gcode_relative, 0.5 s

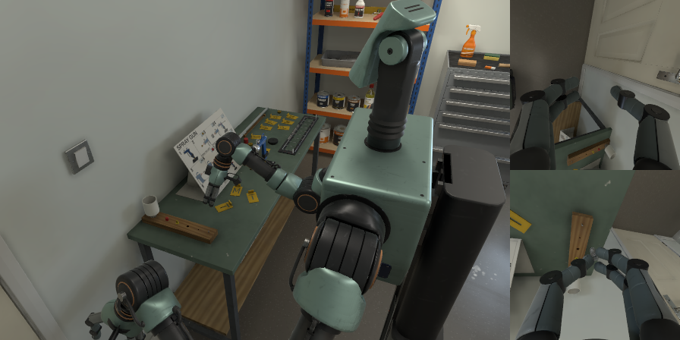R 592 -167 199, 28 25 -93, -30 94 16, 0, tips 0 -10 145, 12 9 147, -12 6 146. L 510 394 262, 48 17 -86, 85 15 50, 45, tips 0 32 145, 12 -31 146, -12 -31 146. Base. Camera 40 623 979, 35 -75 -57, -92 -40 -3

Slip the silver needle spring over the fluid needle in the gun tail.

T1 G91 G1 X0.5 Y-0.9 Z0.0 A0.2 B-0.1 C0.0 S0.0
T2 G91 G1 X0.3 Y-0.8 Z0.2 A0.0 B0.0 C0.0 S45.4
M100 (base) 18.3 -64.5 0.0
